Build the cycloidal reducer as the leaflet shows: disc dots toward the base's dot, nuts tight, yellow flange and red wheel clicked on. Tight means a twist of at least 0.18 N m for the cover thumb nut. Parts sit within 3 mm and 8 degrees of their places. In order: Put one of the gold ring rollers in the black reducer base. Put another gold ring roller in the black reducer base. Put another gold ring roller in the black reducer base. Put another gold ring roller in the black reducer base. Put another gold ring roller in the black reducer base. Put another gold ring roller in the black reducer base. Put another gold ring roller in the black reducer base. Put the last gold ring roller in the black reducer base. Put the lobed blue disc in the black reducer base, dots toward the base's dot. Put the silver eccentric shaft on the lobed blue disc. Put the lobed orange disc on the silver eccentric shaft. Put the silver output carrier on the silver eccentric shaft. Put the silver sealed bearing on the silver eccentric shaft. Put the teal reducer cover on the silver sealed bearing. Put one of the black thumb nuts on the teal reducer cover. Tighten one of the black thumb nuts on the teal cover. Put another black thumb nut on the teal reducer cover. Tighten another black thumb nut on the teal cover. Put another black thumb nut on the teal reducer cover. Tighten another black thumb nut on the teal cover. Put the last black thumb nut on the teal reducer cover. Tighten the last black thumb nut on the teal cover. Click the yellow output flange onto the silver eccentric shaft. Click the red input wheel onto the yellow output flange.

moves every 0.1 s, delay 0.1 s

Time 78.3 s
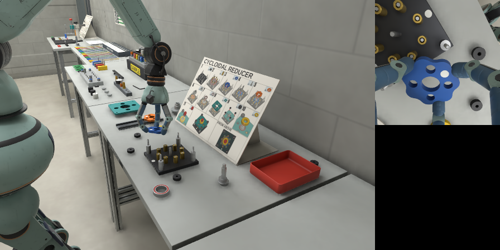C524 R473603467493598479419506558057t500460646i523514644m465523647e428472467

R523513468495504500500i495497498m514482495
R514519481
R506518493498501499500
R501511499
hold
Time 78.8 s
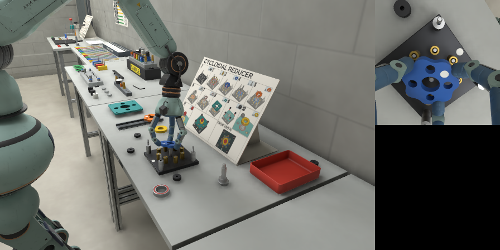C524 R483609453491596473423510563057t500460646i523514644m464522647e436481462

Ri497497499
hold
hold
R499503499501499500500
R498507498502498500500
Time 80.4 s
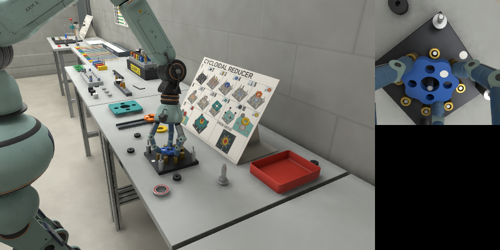C524 R483613453492596474421510561060t500458646i524514644m463523647e438483462

R499481498511500497500t500494500i513507501m495502500
R498482497517500495500t500498500i513507502m498500500
R499485497516500494500m500499500
R500490498511500496500i506503501
R501496500506500498500
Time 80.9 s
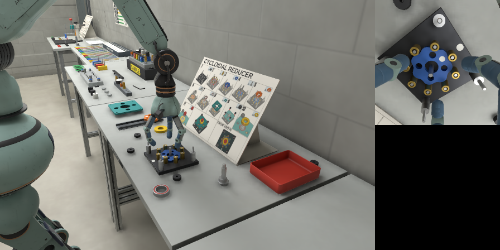C524 R483605453499600494421502562076t500453646i537521646m459524647e432473454

R501499500
hold
hold
R507499495t500506500i495497500m505497500
R515497489t500512500i490494500m510494500
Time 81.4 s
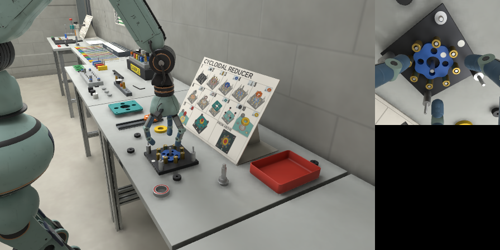C524 R483604453500600500421500562077t500454646i540522646m459523647e431472452

R525497481t500512500i490494500m510494500
R534497475t500512500i490494500m511494500
R540497470t500512500i489494500m511494500
R544497467t500511500i490494500m511494500
R546497466500499500500t500501500i498499500m502498499
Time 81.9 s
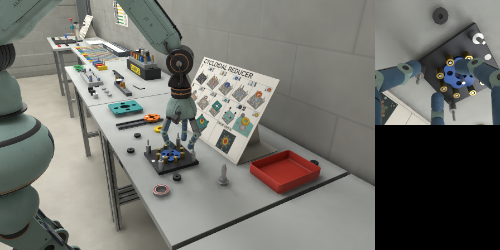C524 R498602442500600500421500562046t500470646i527515647m473516647e437478446

R545497466t500505498i493496497m508495497
R541498469t500501500i498499499m502498499
R536500474t500507498i492496497m509495497
R526503482t500510497i488494495m512493495
R516505487t500501501i499500502m501500502
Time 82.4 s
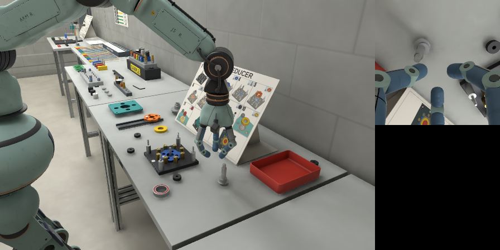C524 R519600427499600500421499561029t500477646i519511645m481511645e447496437

R508503494t500500501i500500501m500500501
Rt500495503i506503504m494504504
Rt500498501
hold
R500502500
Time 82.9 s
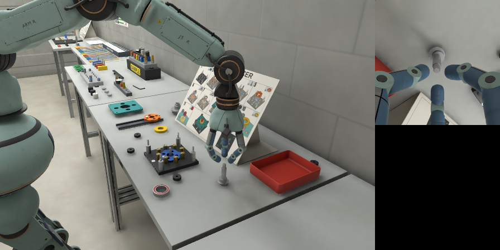C524 R526602422500600500421500561024t500479646i517510646m483510646e449501435

R500510500500498500500
R500519500500497500500
R501521500
R501520500
R500512500
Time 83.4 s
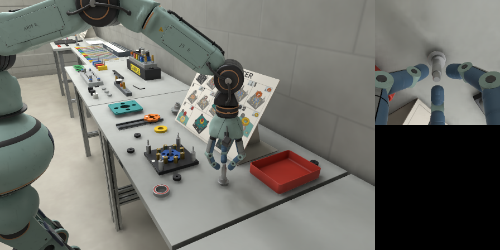C524 R526608422500600500419500559026t500479647i518510647m482510647e450506434

hold
hold
hold
Rt500505500i495498500m505497500
hold
Rt500505500i495497500
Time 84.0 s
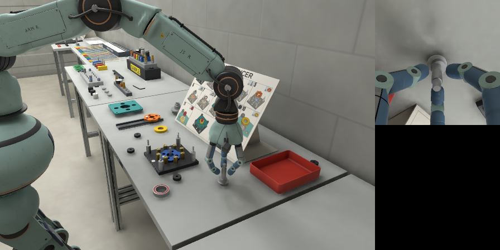C524 R526611422500600500419500559025t500480647i518510647m483510647e451507434

Rt500505500i495497500m505497500
Rt500505500i495497500m505497500
Rt500505500i495497500m505497500
Rt500501499i498499499m502498499
Rt500507496i491494494m510494494
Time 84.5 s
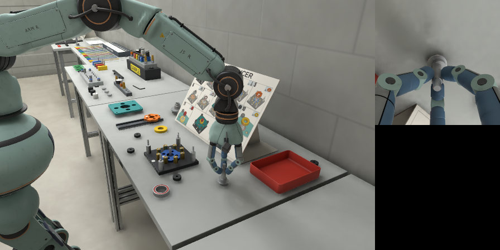C524 R526611422500600500419500559011t500486647i511507648m488507648e451507434

Rt500513492i484490488m517490488
Rt500517491i480488486m521488486
R500498501m520489486
R498489502500502500500
R494480505500505500500
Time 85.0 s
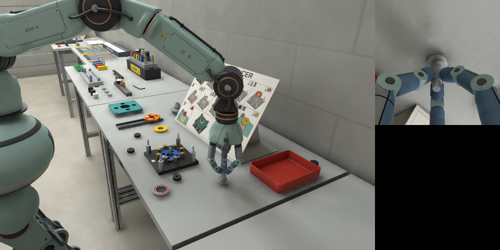C524 R526611422500600500419500559008t500488646i510506646m490506647e451507434

R483475514500515500500
R471474525500526500500
R461478533500534500500
R455484538500539500500
R453487540500541501500
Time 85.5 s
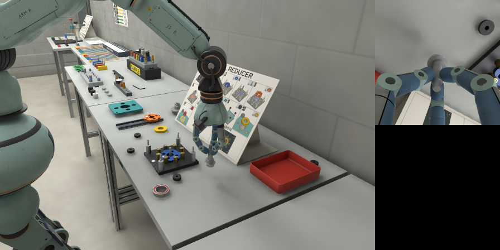C524 R514599432501600500446501584008t500488646i510506646m490506646e443488441

R453488539501541501500
R455492537501539501500
R461497533500534501500
R474505523500523501500
R486512512501513501500
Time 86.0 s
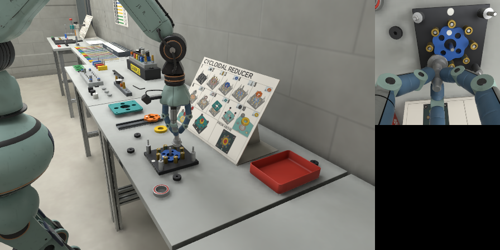C524 R489595452501600499516501599008t500488646i510506646m490506646e429470452

R494510504
hold
R500500500500500500500
hold
hold
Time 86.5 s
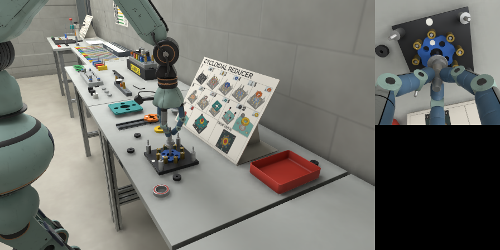C524 R485598455500600500527500596008t500488646i510506646m490506646e429470453

R500499500
hold
R500501500
R500505500499500500500i482488488
R500509500499500499500
R500511500
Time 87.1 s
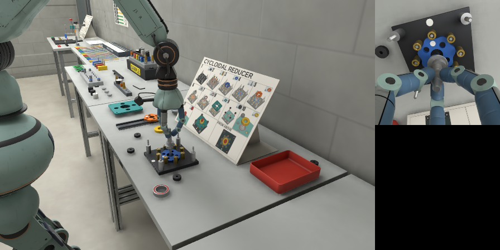C524 R485600455500600499527501596008t500488646i510506646m490506646e430470453

R500512500
R500513500
R500511500
R500506499
R500502499500496500500
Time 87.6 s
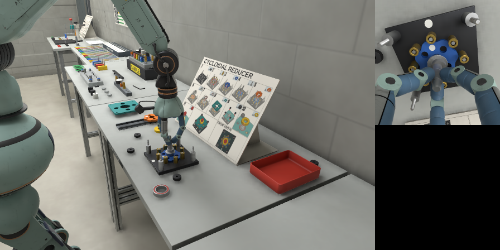C524 R485606455501600499527501596008t500488646i510506646m490506646e433474454

R501500501500491500500
R500501502500488500500
R499500501500486500500
R498500499500486500500
R499501498500487500500
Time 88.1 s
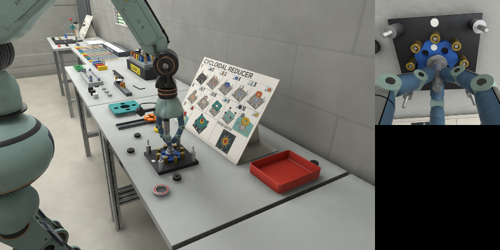C524 R485606455501600499508501600008t500488646i510506646m490506646e433474454

R500501499500487500500
R501501499500486500500
R501501500500487500500
R500502500500488500500
R500503500500486500500
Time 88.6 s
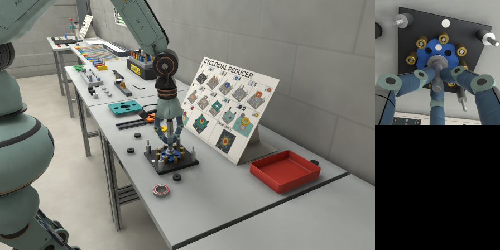C524 R486606455501600500483501599008t500488646i510506646m490506646e433474454

R500504500500482501500i483487488
R500504499500479501500
R500504499501478500500
R500504500501481500500i484486488m521491486
R500501500500486500500
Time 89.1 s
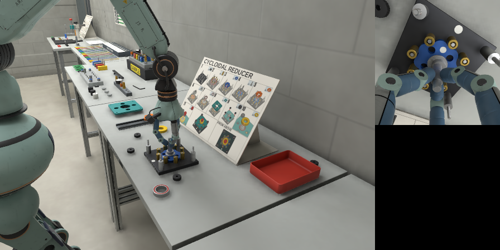C524 R485608455501600501450500587008t500488646i509507646m489505646e434475453

R500500500500492500500
R500500500500497500500
hold
hold
R500500500500500500500t500512494i487490492m516492491
Rt500504498i495496497m506497497
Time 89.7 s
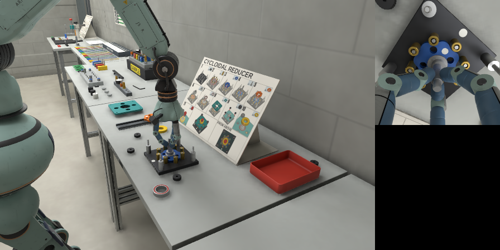C524 R485608455501600501441500581008t500488646i510506646m490506646e434476453

Rt500499500i501500500m499501500
R500498500t500497500i503501500m497502500
R500490500t500495500i504502500m496502500
R499480502t500483499i515509499m485509499
R496472513500503500500t500473500i524514500m476513500
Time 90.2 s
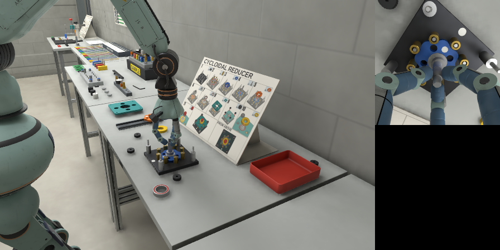C524 R485605455501600501441500581016t500483646i514508646m486508647e433474453

R493471526500506500500t500472500i525515500m475514500
R489485541500510500500t500482500
R486501552500512501500i509505500
R485510557500513501500
R485512557500513501500
